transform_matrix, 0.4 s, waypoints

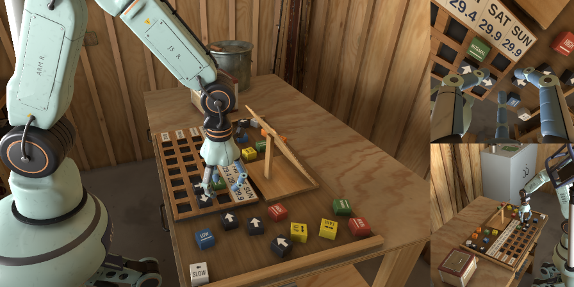R 354 -81 92, 0 1 -100, 12 -99 -1, 51, tips 0 -34 146, 29 17 147, -29 17 147. Base. Camera 200 -645 586, 21 82 -53, 96 -27 -4
matrix: 0.993 0.119 0.000 0.354 0.119 -0.993 0.008 -0.081 0.001 -0.008 -1.000 0.092; gripper: 0.051; thumb: 0.000 -0.034 0.146; index: 0.029 0.017 0.147; middle: -0.029 0.017 0.147
base: 0.000 0.000 0.000

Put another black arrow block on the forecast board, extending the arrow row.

matrix: 0.992 -0.127 0.001 0.371 -0.127 -0.992 -0.003 -0.171 0.001 0.003 -1.000 0.092; gripper: 0.052; thumb: 0.000 -0.034 0.147
